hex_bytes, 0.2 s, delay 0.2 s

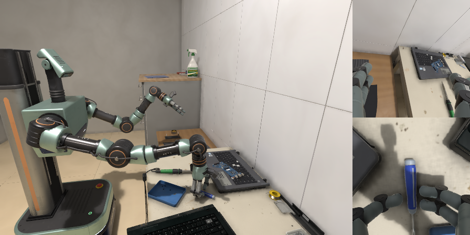R 114 565 674, 12 99 0, -57 7 -82, 24, tips 0 -21 130, 12 20 131, -12 20 131. L 36 335 1194, 79 51 -35, -12 -43 -89, 126, tips 0 75 145, 12 -74 147, -12 -74 147. Camera 575, 0 30 95, 100 1 0

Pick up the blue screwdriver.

805807836800800800CE2800800800800800800800800800800800800800800800000800800800800800800800800800
